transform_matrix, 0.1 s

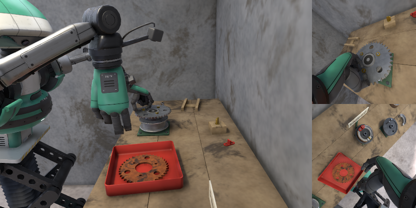R 449 -311 1059, 0 65 -76, -1 -76 -65, 39, tips 16 19 124, 24 74 125, 6 73 125, -10 40 66, -22 39 60. L 498 118 911, 0 -1 -100, -86 -50 1, 10, tips 17 -29 106, 18 -64 108, 6 -44 74, -10 -41 66, -21 -39 59. Base. Camera 496 -802 1249, 6 95 -32, 99 -9 -7
right matrix: 1.000 -0.010 0.001 0.449 -0.009 -0.764 0.645 -0.311 -0.006 -0.645 -0.764 1.059; gripper: 0.039; thumb: 0.016 0.019 0.124; index: 0.024 0.074 0.125; middle: 0.006 0.073 0.125; ring: -0.010 0.040 0.066; little: -0.022 0.039 0.060
left matrix: 0.503 -0.864 0.001 0.498 -0.864 -0.503 -0.012 0.118 0.011 0.005 -1.000 0.911; gripper: 0.010; thumb: 0.017 -0.029 0.106; index: 0.018 -0.064 0.108; middle: 0.006 -0.044 0.074; ring: -0.010 -0.041 0.066; little: -0.021 -0.039 0.059
base: 0.000 0.000 0.000

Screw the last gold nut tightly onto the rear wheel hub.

right matrix: 1.000 -0.010 0.001 0.449 -0.009 -0.763 0.646 -0.311 -0.006 -0.646 -0.763 1.059; thumb: 0.015 0.019 0.124; index: 0.024 0.073 0.125; ring: -0.010 0.040 0.065; little: -0.021 0.039 0.059
left matrix: 0.876 -0.481 -0.001 0.497 -0.481 -0.876 -0.001 0.117 -0.001 0.002 -1.000 0.911; little: -0.021 -0.039 0.060
